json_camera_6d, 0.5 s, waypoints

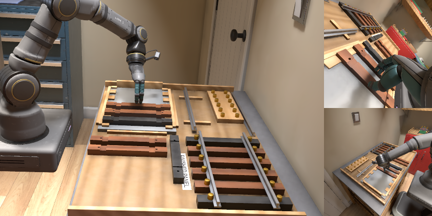R -78 -34 1281, -5 92 38, 8 38 -92, 32, tips 13 17 104, 18 62 105, 4 62 106. Base. Camera 578, 6 -91 -41
{"arm": {"position": [-0.078, -0.034, 1.281], "rotation": [0.996, 0.017, 0.092, 0.078, 0.382, -0.921], "gripper": 0.032, "thumb": [0.013, 0.017, 0.104], "index": [0.018, 0.062, 0.105], "middle": [0.004, 0.062, 0.106]}, "base": [0.000, 0.000, 0.000]}

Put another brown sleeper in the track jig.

{"arm": {"position": [-0.087, 0.033, 1.112], "rotation": [0.996, 0.030, 0.081, 0.062, 0.401, -0.914], "gripper": 0.032, "thumb": [0.013, 0.018, 0.104], "index": [0.018, 0.062, 0.105], "middle": [0.004, 0.062, 0.106]}, "base": [0.000, 0.000, 0.000]}
